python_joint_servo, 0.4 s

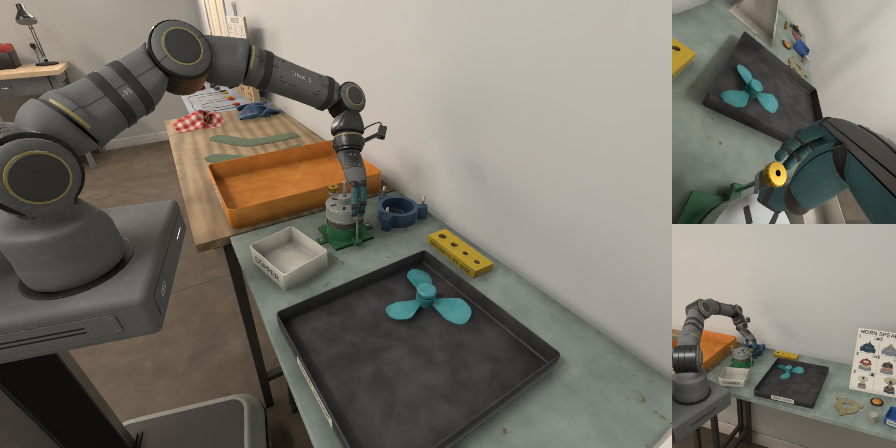R joints -42 62 -34 61 -2 81 120, 536 106 107, 0 0 -100, -18 -98 0, 31, tips 12 17 104, 18 61 105, 3 61 105. Torso joints 580. Camera 361 -480 467, 18 82 -55, 97 -23 -3
arm.servo_j([-0.730, 1.081, -0.596, 1.073, -0.037, 1.416, 2.095])
arm.gripper.move(0.031)
arm.move_thumb(0.012, 0.017, 0.104)
arm.move_index(0.018, 0.061, 0.105)
arm.move_middle(0.003, 0.061, 0.105)
torso.move(0.580)

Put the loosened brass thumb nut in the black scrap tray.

arm.servo_j([-0.726, 1.085, -0.595, 1.065, -0.032, 1.427, 2.103])
arm.gripper.move(0.022)
arm.move_thumb(0.012, 0.022, 0.105)
arm.move_index(0.018, 0.056, 0.105)
arm.move_middle(0.003, 0.056, 0.105)
